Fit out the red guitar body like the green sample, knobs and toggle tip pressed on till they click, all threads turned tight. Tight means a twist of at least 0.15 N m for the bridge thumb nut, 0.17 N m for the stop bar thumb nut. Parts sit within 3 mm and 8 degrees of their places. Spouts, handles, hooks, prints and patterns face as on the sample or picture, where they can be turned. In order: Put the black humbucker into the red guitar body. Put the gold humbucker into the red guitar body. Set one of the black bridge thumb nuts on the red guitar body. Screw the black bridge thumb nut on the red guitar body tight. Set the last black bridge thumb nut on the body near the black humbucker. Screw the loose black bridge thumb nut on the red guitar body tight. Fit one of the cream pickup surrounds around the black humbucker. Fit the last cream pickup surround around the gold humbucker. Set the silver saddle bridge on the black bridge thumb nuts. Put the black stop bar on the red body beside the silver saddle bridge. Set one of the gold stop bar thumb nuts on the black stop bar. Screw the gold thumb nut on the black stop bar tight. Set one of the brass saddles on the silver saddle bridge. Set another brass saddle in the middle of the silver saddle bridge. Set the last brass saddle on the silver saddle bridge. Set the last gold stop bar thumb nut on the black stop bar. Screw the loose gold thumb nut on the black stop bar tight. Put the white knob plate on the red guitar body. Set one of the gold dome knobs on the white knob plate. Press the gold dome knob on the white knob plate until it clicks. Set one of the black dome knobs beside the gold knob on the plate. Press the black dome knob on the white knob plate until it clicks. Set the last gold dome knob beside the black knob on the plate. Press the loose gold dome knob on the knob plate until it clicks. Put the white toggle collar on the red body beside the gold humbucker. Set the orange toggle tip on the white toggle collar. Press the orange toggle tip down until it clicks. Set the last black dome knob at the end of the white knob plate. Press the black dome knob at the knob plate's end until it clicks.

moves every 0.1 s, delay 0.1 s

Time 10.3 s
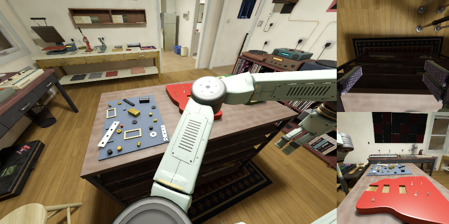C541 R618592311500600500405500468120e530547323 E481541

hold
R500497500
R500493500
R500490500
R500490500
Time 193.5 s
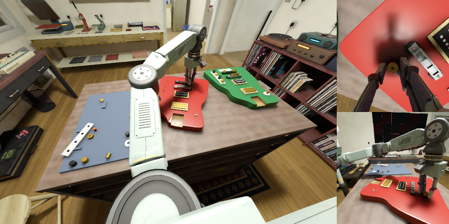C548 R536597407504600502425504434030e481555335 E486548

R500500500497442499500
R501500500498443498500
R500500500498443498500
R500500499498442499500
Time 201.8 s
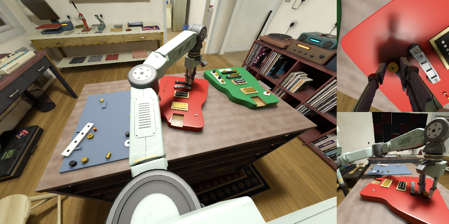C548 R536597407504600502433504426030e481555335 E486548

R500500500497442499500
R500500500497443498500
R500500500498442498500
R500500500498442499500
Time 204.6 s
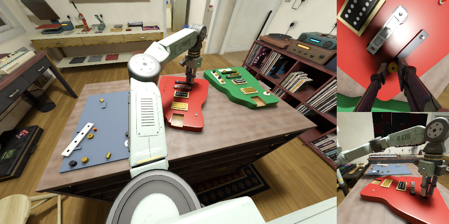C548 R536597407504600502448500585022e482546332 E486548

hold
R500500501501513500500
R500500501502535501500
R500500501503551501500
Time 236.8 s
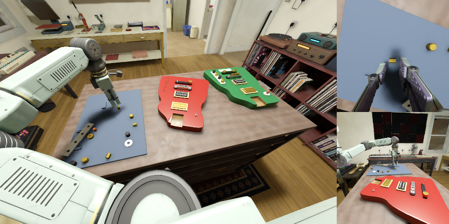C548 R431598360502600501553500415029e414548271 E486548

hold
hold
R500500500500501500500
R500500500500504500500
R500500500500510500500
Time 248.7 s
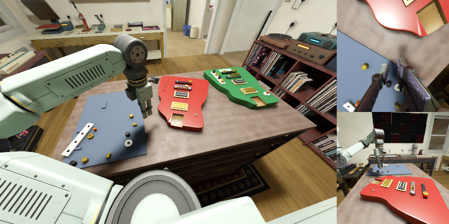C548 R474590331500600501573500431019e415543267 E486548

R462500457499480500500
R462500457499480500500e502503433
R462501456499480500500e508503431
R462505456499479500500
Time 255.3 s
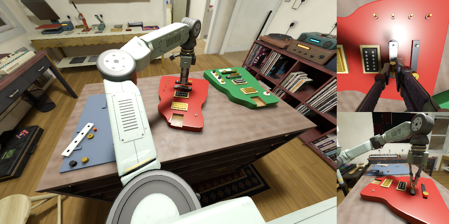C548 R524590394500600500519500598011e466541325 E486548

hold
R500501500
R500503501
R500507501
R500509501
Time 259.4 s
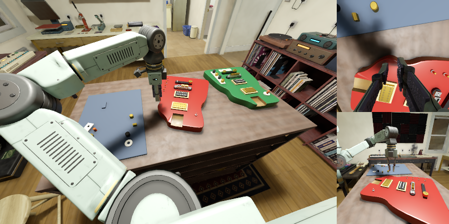C548 R486590357500600501492499600019e427540292 E486548

R461502460499492500500e476508452
R461507461499492500500
R462512462499493500500
R467517467499494500500
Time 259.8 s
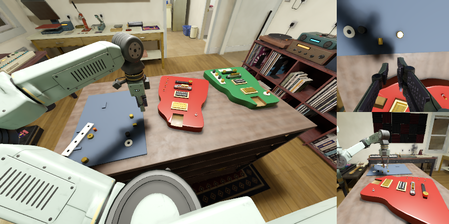C548 R470592340500600501482499598019e417542271 E486548

R475519475499495500500
R485517485499497500500
R494511494
R498505499
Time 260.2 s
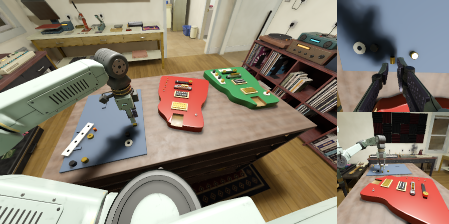C548 R461599331500600500476500597019e412547256 E486548

R500502500
hold
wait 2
R500501500500499500500
R500504500
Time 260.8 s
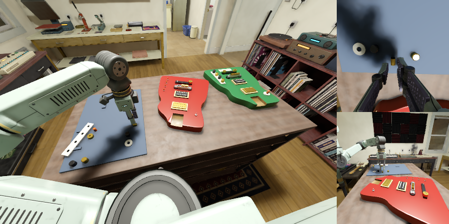C548 R461599331500600500476500597019e412548255 E486548

R500509500
R500514500
R500516500
R500515500
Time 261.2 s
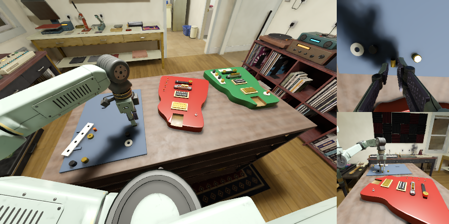C548 R461603331500600500475500597019e411549256 E486548

R500511500
R500506500
hold
R500501500
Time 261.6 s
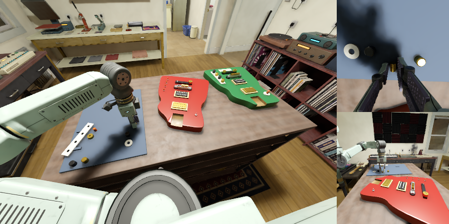C548 R461608331500600500475500597019e411551256 E486548

R500500500500500500481
hold
hold
hold
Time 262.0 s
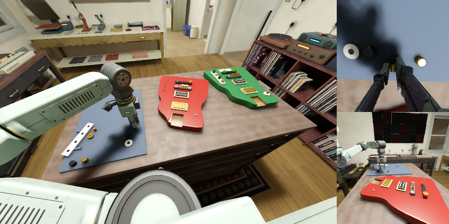C548 R461608331500600500475500597012e411551256 E486548

hold
hold
hold
hold
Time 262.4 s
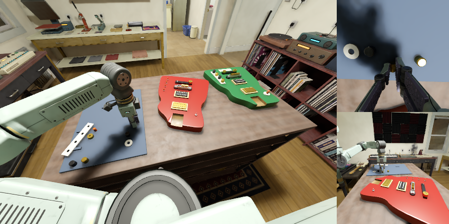C548 R461608331500600500475500597011e411551256 E486548

R500497500
R500493500
R502483502
R505474506500501500500e504491508
R514467515500503500500e508486522
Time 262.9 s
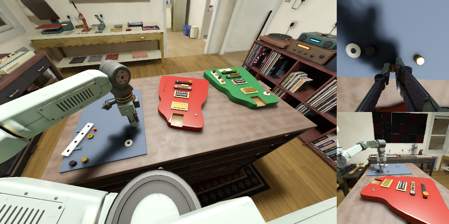C548 R461605331500600500475500597011e411549256 E486548

R523466525500505500500e512482535
R530471534500507500500e517481546
R534478538500508500500e519485549
R535489538500507500500e521491549
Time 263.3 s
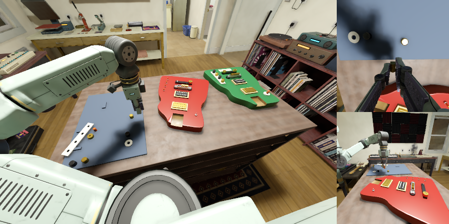C548 R469591341500600500482500598011e416542269 E486548

R535496539501507500500e522495547
R535500539501508500500e524498546
R535500539501508500500e525500544
R535502539501508500500
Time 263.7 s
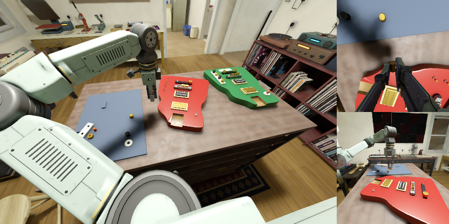C548 R484588357500600499492501600011e426539289 E486548

R534505539501507500500
R534505539501507500500
R534503539501508500500
R534502538501508499500
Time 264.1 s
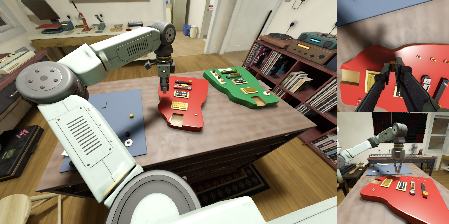C548 R498589373500600499503501600011e439541307 E486548

R534501538501507499500
R532501537501507500500
R529501533501507500500
R520501523
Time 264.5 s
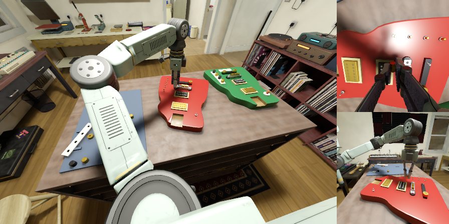C548 R513589388500600499514501599011e455543321 E486548

R510501513501502500500
R503501506
hold
hold
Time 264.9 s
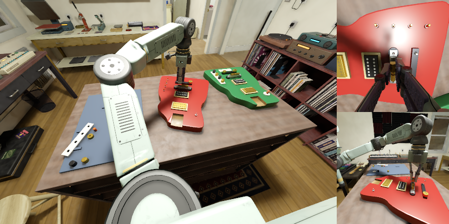C548 R519590395500600499519501598011e463544326 E486548

hold
R499501500
R499503500501501500500
R499507501
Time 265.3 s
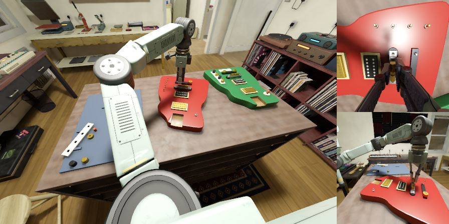C548 R518590395500600500519500598011e463544325 E486548

R499509501
R499508500
R500505500
hold
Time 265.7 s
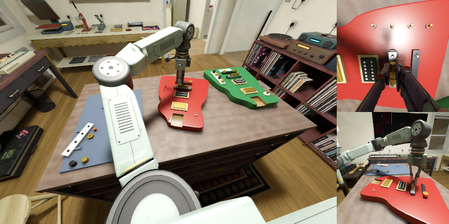C548 R518593395500600500519500598011e462546325 E486548

hold
hold
R500500500499501499500
R500501500
R500503500499501499500
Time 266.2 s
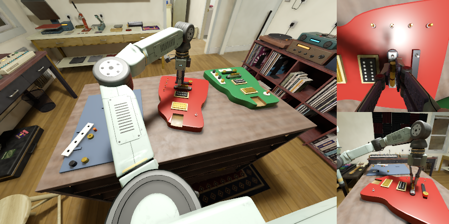C548 R518594395501600500520500598011e462546326 E486548

R500505499
R500506499
R500505500
R500503500
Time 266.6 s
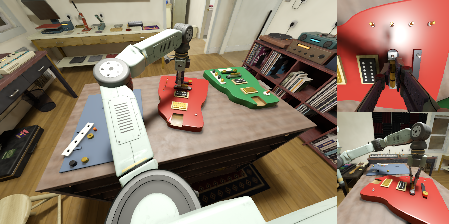C548 R518595395502600499521501598011e461547326 E486548

hold
hold
R500502500500500500510
R500502500500500500508
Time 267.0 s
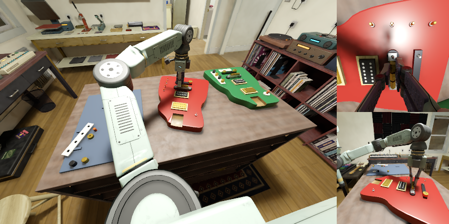C548 R518596395502600499521500598011e461547326 E486548

hold
hold
R500498501
R500493501500500501500
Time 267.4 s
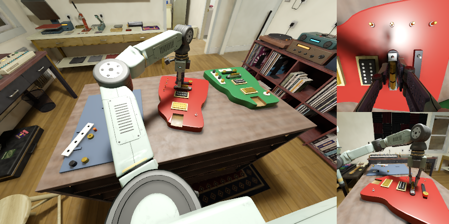C548 R518596395501600499521500598019e461547326 E486548

R500488500501500502500
R500484499
R494486495
R484493489
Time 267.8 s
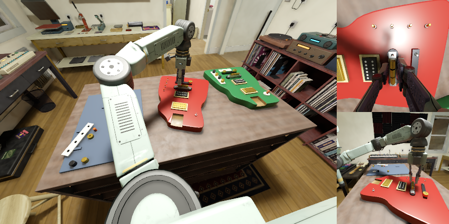C548 R518591395500600500521500598019e462545326 E486548

R472499480500500500510
R462500471e458500475
R456499466
R455500465
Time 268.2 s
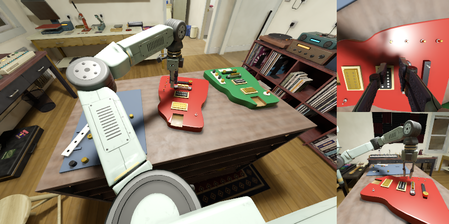C548 R505590386500600501521499598029e451543318 E486548

R454500465
R453500464
R453500464
R454500465
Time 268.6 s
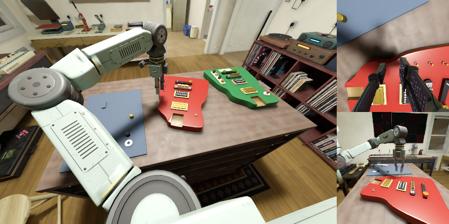C548 R487590371500600501521499598029e433543303 E486548

R453500465
R453500464e472508455
R454500465
R453500465
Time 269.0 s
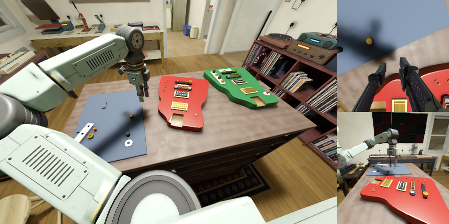C548 R467590357500600501521499598029e420544284 E486548

R454500465
R454500465499500500500
R455501465
R454500466
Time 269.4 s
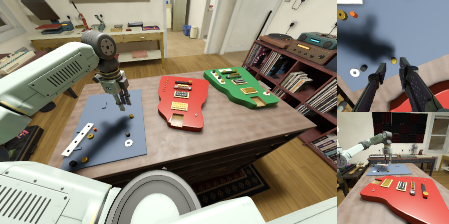C548 R448590342500600501521499598029e413548264 E486548

R453500465e498499451
R454501465e502497452
R455505465
R454511465
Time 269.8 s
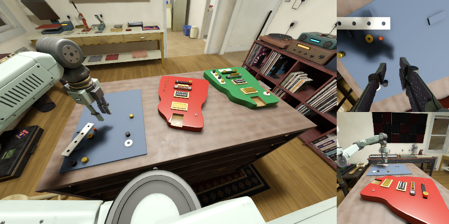C548 R429590327500600500521500598029e411549243 E486548

R461517471e505502464
R470520477e506499471
R481518485e504501482
R491512494
